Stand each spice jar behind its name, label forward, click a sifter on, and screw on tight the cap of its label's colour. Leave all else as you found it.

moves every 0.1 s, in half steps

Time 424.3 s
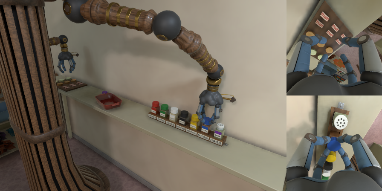C523 R593640495500600500403500474040t500470678i528499678m501530678r469500678e521512446 L320626700500600500576500436075t500547679i547500679m500453679r453500679e251561622

R496504498500572500500e503498506
R496504498500588500500
R496504500500594502500e501498506
R496504500502596502500
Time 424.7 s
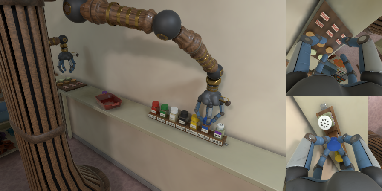C523 R593640495500600499406500535040t500470678i528499678m501530678r469499678e521511447 L320626700500600500577500436075t500547679i547500679m500453679r453500679e251561622

R496504500502596500500e505500507
R496504500500594500500
R498504500500594500500e507498511
R498504500500594500500
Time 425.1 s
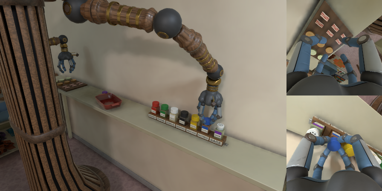C523 R592641495500600500454500589040t500470678i528499678m501530678r469500678e522510447 L320626700500600500577500436075t500547679i547500679m500453679r453500679e251561622

R498504500500594500500i480498490m497483492r519499491e505498509
R498504500502596500500e505494509
R498504500502596500500
R498504498500594500500e507496511
